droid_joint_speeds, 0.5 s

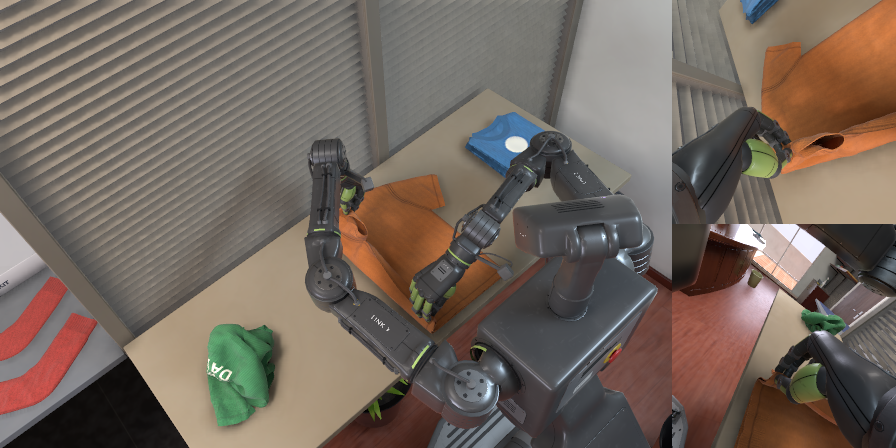R joints 80 29 -85 134 65 -47 25, 266 82 61, -1 26 -96, 8 96 26, 0, tips 15 43 122, 21 57 125, 5 56 124, -13 52 122, -27 54 109. L joints 97 11 -82 54 96 -87 -38, 582 53 118, 1 37 -93, -17 91 37, 0, tips 16 -47 121, 21 -60 125, 4 -57 124, -12 -54 121, -28 -56 109. Torso joints 383. Base. Camera -206 561 1290, 52 -31 -79, -63 -77 -12

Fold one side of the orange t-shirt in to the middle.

[-0.11, 0.17, -0.02, 0.06, -0.04, 0.15, -0.11, 1.00, 0.000, 0.000, 0.000, 0.000, 0.000, 0.000, 0.000, 0.000, 0.000, 0.000, 0.000, 0.000, 0.000, 0.000, 0.000, -0.02, -0.28, -0.07, -0.24, -0.09, -0.01, 0.03, 1.00, 0.000, 0.000, 0.000, 0.000, 0.000, 0.000, 0.000, 0.000, 0.000, 0.000, 0.000, 0.000, 0.000, 0.000, 0.000, 0.000, 0.000, 0.000, 0.000]
